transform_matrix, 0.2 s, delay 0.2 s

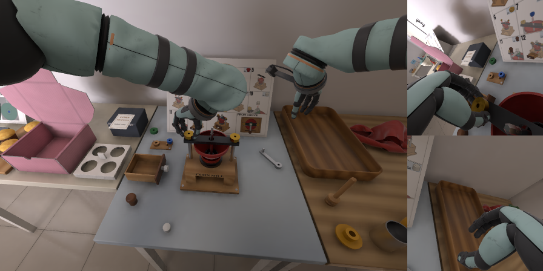R 601 -279 201, 0 0 -100, 54 -84 -1, 34, tips 13 16 104, 20 63 105, 5 63 105. L 535 44 174, 0 1 -100, -51 -86 -1, 21, tips 13 -23 104, 20 -56 105, 5 -56 105. Base. Camera 181 -1 501, 73 1 -68, 1 -100 0
right matrix: 0.842 0.539 -0.002 0.601 0.539 -0.842 0.005 -0.279 0.001 -0.005 -1.000 0.201; gripper: 0.034; thumb: 0.013 0.016 0.104; index: 0.020 0.063 0.105; middle: 0.005 0.063 0.105
left matrix: 0.859 -0.512 0.003 0.535 -0.512 -0.859 0.008 0.044 -0.001 -0.008 -1.000 0.174; gripper: 0.021; thumb: 0.013 -0.023 0.104; index: 0.020 -0.056 0.105; middle: 0.005 -0.056 0.105
base: 0.000 0.000 0.000

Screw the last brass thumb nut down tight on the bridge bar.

right matrix: 0.842 0.539 -0.002 0.600 0.539 -0.842 0.004 -0.278 0.001 -0.004 -1.000 0.202; index: 0.019 0.062 0.105
left matrix: 0.293 -0.956 0.007 0.535 -0.956 -0.293 0.007 0.045 -0.004 -0.009 -1.000 0.174; gripper: 0.006; thumb: 0.014 -0.040 0.099; index: 0.019 -0.049 0.103; middle: 0.005 -0.049 0.102
